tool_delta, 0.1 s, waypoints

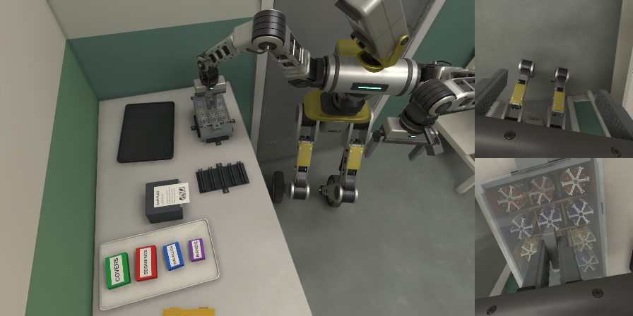R -92 819 839, 0 100 0, -97 0 -24, 12. L 425 634 466, 0 100 0, -100 0 7, 110. Base. Camera 934, 1 81 58, 100 -1 0

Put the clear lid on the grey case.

R501500503500500499495 L500500500 B500500500
